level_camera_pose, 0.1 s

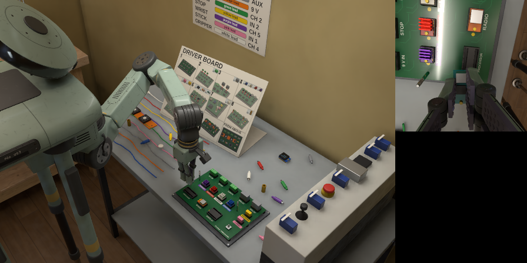R -32 913 882, 0 100 1, -68 0 -73, 11. Base. Camera 995, 0 63 77, 100 0 0
R492728470500600501432500427011 B500500500

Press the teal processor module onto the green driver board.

R494731464501600500426500433000
